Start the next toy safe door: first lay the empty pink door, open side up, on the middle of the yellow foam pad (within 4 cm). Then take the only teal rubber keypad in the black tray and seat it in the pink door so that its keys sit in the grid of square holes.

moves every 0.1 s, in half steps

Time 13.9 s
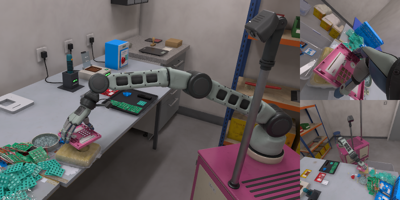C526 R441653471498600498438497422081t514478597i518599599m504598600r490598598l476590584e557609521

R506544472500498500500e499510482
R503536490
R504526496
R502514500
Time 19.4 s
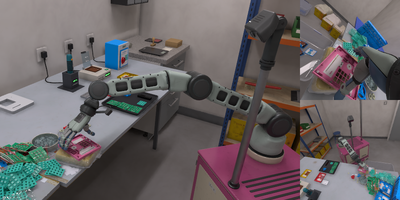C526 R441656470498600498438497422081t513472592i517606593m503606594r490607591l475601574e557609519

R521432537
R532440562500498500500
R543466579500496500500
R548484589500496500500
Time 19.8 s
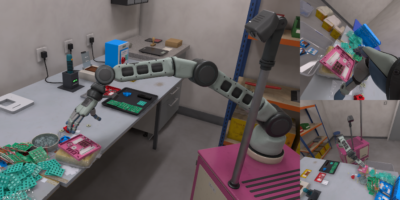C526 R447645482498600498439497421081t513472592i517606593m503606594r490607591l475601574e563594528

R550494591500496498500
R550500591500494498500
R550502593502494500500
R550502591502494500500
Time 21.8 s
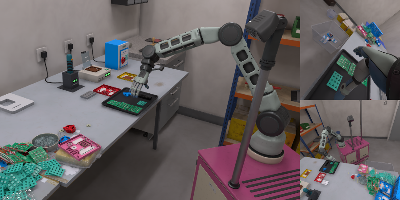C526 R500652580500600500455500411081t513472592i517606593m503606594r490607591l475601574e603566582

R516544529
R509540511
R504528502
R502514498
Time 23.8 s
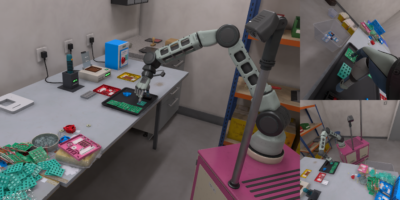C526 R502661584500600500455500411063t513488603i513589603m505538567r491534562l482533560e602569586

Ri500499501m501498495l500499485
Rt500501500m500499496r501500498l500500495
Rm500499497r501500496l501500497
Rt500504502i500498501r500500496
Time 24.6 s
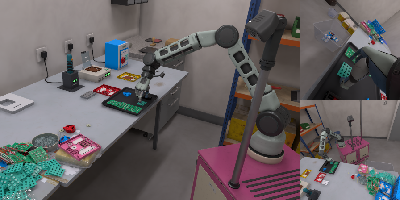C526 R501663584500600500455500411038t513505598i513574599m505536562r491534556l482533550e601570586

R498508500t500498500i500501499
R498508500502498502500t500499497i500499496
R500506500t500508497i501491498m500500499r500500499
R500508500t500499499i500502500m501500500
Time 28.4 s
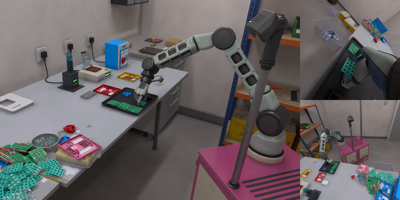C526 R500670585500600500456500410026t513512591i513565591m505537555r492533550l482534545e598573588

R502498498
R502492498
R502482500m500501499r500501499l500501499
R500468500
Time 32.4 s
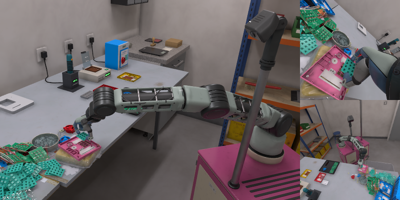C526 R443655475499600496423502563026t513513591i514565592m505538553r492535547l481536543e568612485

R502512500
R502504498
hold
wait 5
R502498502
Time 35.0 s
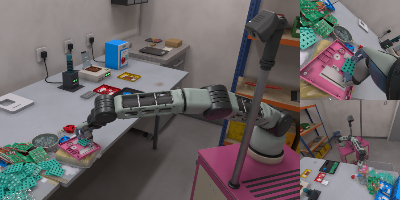C526 R444662476498600494424502564026t514514591i513566592m505538553r491536547l481536543e569611482

R502500500
hold
R502500500
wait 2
R502500498
hold
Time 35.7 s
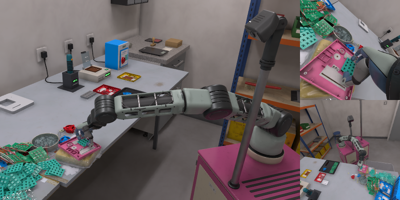C526 R444663476498600495424502564026t514514590i513566592m505538553r491536547l481536543e569611482

R502500500
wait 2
R502498500t499504499
R502496500
R504494498500496502500
R504494496500492504500
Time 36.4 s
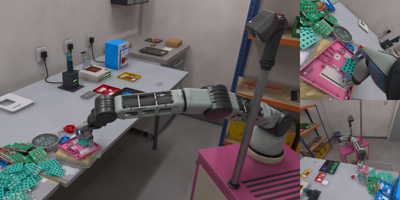C526 R444662476498600495423502564026t514514591i513566592m505538553r491536547l481536543e570610482

R504496496500492504500
hold
R502500500500500500500
R502502500
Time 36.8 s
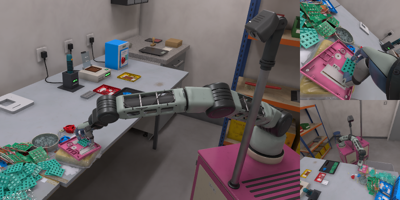C526 R444662475497600495421501561026t514514591i513566592m505538553r491536547l481536543e571608481

R502502500
R502502500
hold
R502502500
hold
R502504498
hold
R502502500
hold
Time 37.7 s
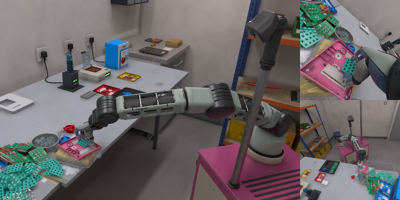C526 R444663475496600495421500561026t513514590i513566592m505538553r491536547l481536543e571609481

hold
R502498500
hold
hold
hold
R502498500
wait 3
Rt499505499
Rt499502499i500497499
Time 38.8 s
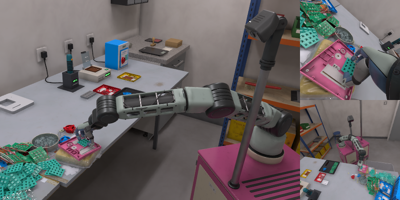C526 R444663475497600495421501561026t513513591i513566592m505538553r491536547l481536543e571609481

Rt500499500i500501500
Rt500498500i500502500
Rt500497500i500503500
Rt500496502i500504501
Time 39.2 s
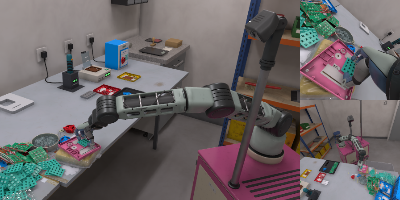C526 R444663475497600495421501561029t513512590i513568591m505538553r491536547l481536543e571609481

hold
hold
Rt500498501
Rt499499500
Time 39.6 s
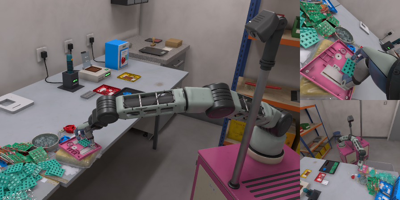C526 R444663475497600495421501561033t514509592i513570592m505538553r491536547l481536543e571609481

Rt499499500
hold
hold
R500492500t499496504i499505506m500499502r500500501l500500501
R500484500t499489511i499511513m500500505r500499504l501498504
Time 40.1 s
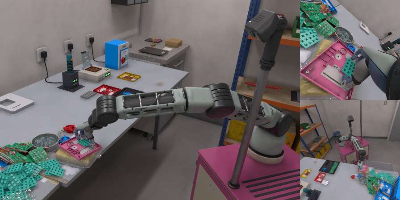C526 R444662475497600495421501561035t513507593i513572594m505537554r491536547l481536543e571609482

R502476500t500485510i500515510m500499506r500499503l500499503
R502466500t500486505m500500505r500499505l501498504
R502452500t501492501i501506500m500500504r500500503l500500502
R502442500t500497500m500500503r500501503
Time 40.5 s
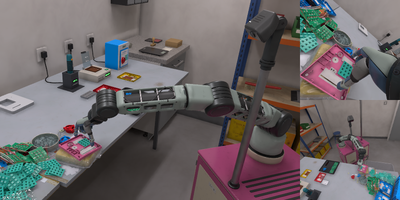C526 R444656475497600495421501561059t513491603i513588604m505537560r491534553l482534547e571607483

R502442500t500499500r500500502l500500501
R502448500l500500501
R502462498t500499500
R502476498r500499501l500500501
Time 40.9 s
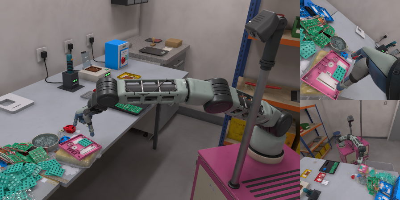C526 R444645475496600495421501561061t513490603i513589604m505536562r491534554l481534548e570606486

R502488500
R502492500
hold
hold
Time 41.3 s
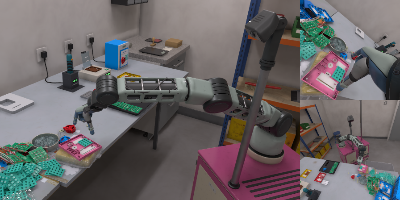C526 R444643475497600495421501561061t513489603i513589604m505536562r491534555l481534549e570606486

hold
R502508500502500500500t500508501i499490499l501499501
R502520500504500500500t500511498i499483491
R504530500504500498500t500511494i500486489
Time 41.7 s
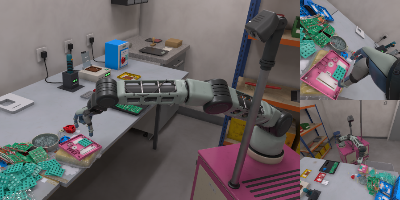C526 R444647476497600496421500561044t513499603i512574599m505536562r491534555l482533550e570606486

R504532500506500498500t499509492i500496494
R504532500506500498500t500504494i500499497
R504528500504500498500t500505497i500497499
R502526502502500498500t500509500i501490497m500500499r500500499l500500499
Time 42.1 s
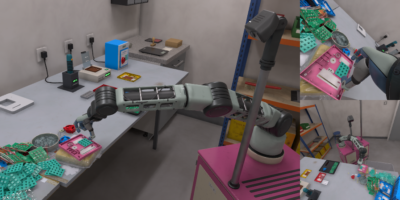C526 R444654476499600500421500561035t513506596i513570594m505536562r491534555l482533550e570609484

R502526500t500502497i501500500m500500501r501500500l501500500
R502522500t500505499i500496499m500500499r500500499l500500499
R504518500t500497497i499505500m500500501r500500501l500500501
R502516502
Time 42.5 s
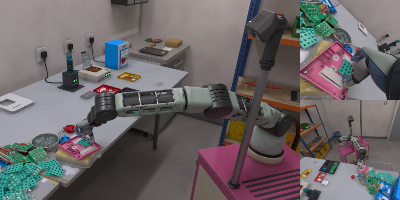C526 R444659476500600500421500561030t513510594i513569593m505536562r492533555l482533550e570610483

R502514500
R502512500
R502506500
R502504500
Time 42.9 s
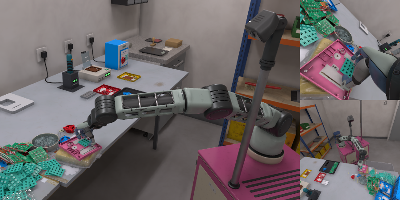C526 R444662476500600500421500561034t513507593i512571593m505536563r492534556l482533550e570611482

Rt501499500
R502502498t502499500
hold
hold
hold
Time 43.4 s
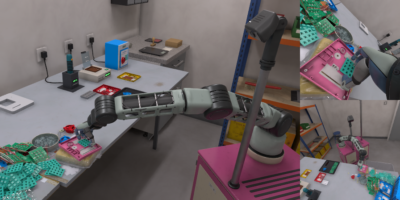C526 R444662476500600499421500561034t513507592i512571593m505536563r492534556l482533550e570611482

hold
Rt500505498i501495498
Rt500506498
hold
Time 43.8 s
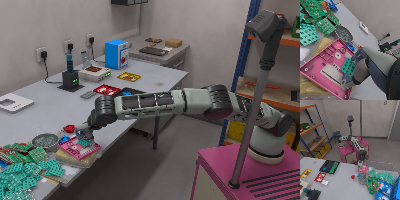C526 R444663476500600499421500561028t514512591i513567591m505536563r492534556l482533550e570611482

Rt500506500i501495500
Rt500501500
Rt499502500i500498500m500500499r500500499l500500499
R502498500t500505499i500495498m500500497r500500498l500500498
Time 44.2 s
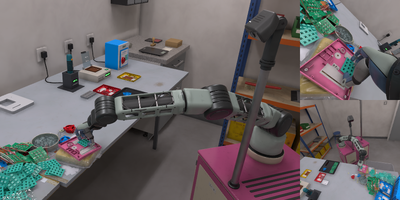C526 R444662476500600500421500561026t513513591i513566592m505536562r492534555l482533550e570611482

Rr500500497l501500498
Rt501507499i501494498m500500497l501500498
Rm500500497r500500498l501500498
Rr500500498
Rm500500497r500500498l500500498
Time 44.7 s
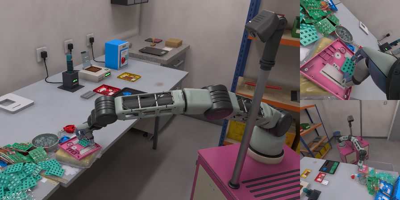C526 R444663476500600500421500561026t514513591i513566591m505537557r492533552l483533547e570611482

hold
Rm500500497r500500498l500500498
R500498500500502500500
Rm500500498r500500498l500501498
R500498502500502500500
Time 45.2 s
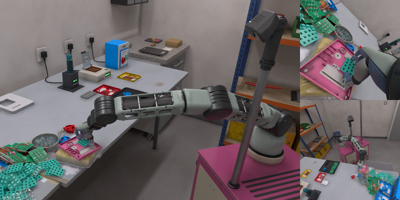C526 R444663476500600500421500562026t514513591i513566591m505537554r492533550l482533545e569611482

hold
R502498500m500501499r500501499l500501499
hold
hold
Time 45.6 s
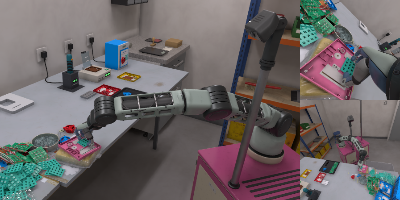C526 R444663476500600499422500562026t514513591i513566591m505537553r492534548l482535543e569612482

hold
Rr500501499
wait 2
Rt500503499i500497499
Rt500500499i500499500r500499500
Rt499498500i500502500
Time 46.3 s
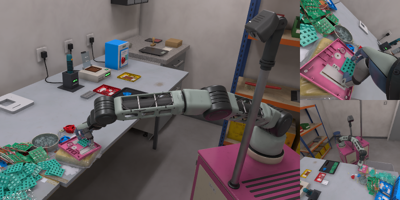C526 R444663476500600500422500562027t514513591i513566591m505538553r492534547l482535543e569612482

Rt499497501i500503500
Rt500496502i500505501r500500501
Rt500497501m500499502l500500501
Rr500500501
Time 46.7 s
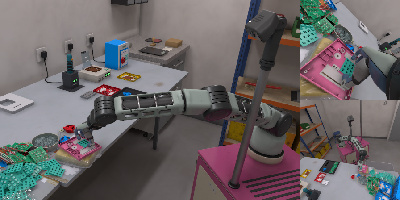C526 R444663476500600499422500562032t514509592i513570592m505537554r492534548l482535543e569612482

Rr500500501
Rt500499500r500500501l500500501
Rr500500501
Rl500499501
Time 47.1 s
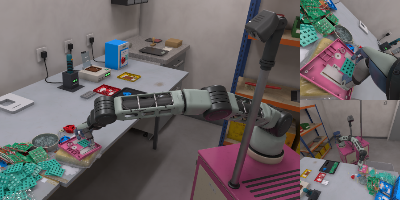C526 R444663476500600499422500562033t514508592i513571592m505537555r492534549l482535545e569612482

hold
Rt499500501
R502494500t499493507i500508509m500500503r500500502l500500501
R500486500t499488512i500515513m500500505r500500503l500500502
R500476502t498482508i500513509m500500505l500500503
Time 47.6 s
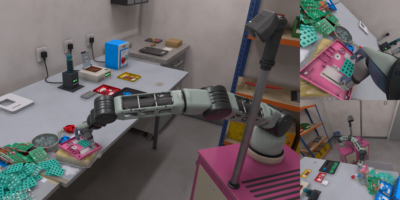C526 R444662476500600500422500562044t513502600i513581602m505536557r492534551l481534546e569612483

R500468502t499487503m500500504r500500504l501499503
R502456498t500494500i500503499m500500503l501499503
R502448498t501498500
R502440498
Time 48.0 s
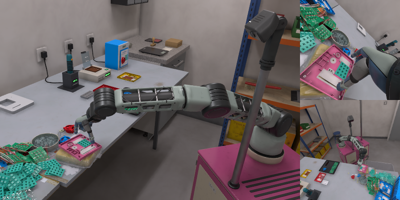C526 R444653476500600500422500562060t513490603i513588604m505536562r492534555l482533550e568610485

R502444500i500501500
R502456500
R502470500
R502482500
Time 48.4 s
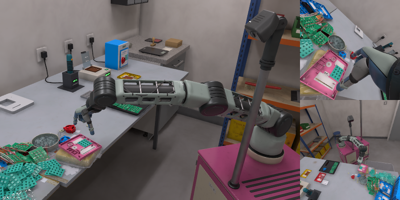C526 R444644476500600500422500562061t513489603i513589604m505536562r492534555l482533550e567610488

R502490500
hold
hold
hold
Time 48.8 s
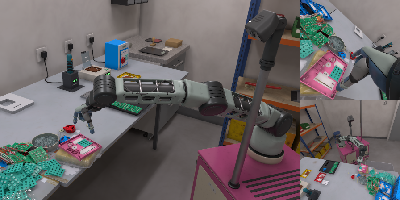C526 R444643476500600499422500562061t513489603i513589604m505536562r492534555l482533550e566610488

hold
hold
hold
hold
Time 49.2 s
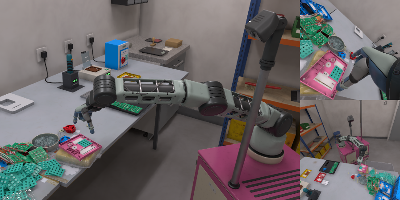C526 R444643476500600499422500562061t513489603i513589604m505536562r492534555l482533550e566610488

hold
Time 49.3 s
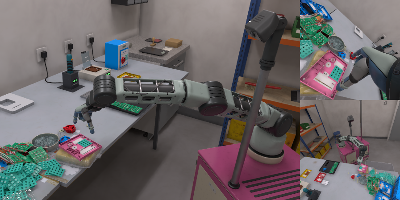C526 R444643476500600499422500562061t513489603i513589604m505536562r492534555l482533550e566610488

hold
hold
hold
hold
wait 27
done
